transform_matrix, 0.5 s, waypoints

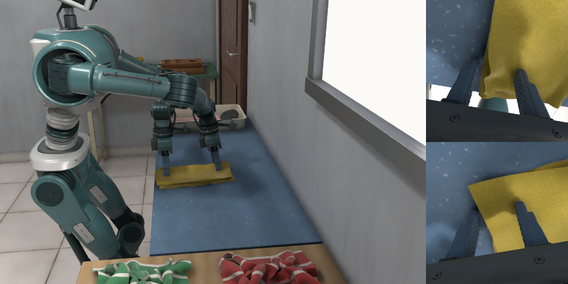R 473 -39 816, 18 -8 -98, 4 -99 9, 45. L 294 -55 815, 2 -10 -100, 6 -99 10, 45. Base. Camera 324 -1369 1428, 9 93 -37, 99 -11 -2
right matrix: 0.983 0.044 0.178 0.473 0.059 -0.995 -0.083 -0.039 0.173 0.092 -0.981 0.816; gripper: 0.045
left matrix: 0.998 0.058 0.015 0.294 0.059 -0.993 -0.099 -0.055 0.009 0.099 -0.995 0.815; gripper: 0.045
base: 0.000 0.000 0.000

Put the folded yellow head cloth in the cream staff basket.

right matrix: 0.984 0.040 0.175 0.475 0.057 -0.994 -0.092 -0.056 0.171 0.100 -0.980 0.810; gripper: 0.016
left matrix: 0.998 0.056 0.014 0.295 0.058 -0.992 -0.112 -0.071 0.008 0.113 -0.994 0.809; gripper: 0.018
